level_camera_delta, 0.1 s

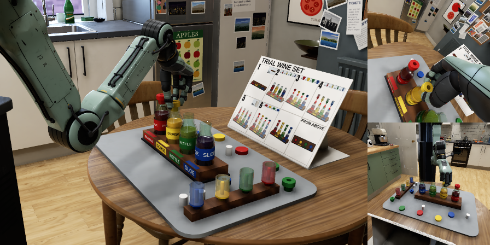R -29 394 1243, 0 100 0, 48 0 88, 26, tips 20 34 148, 31 78 150, 8 79 150, -13 52 67. Base. Camera 576, 0 35 94, 100 0 0

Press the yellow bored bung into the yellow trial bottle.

R500509499500500500485t503531489i497484494m500485493r500499500 B500500500
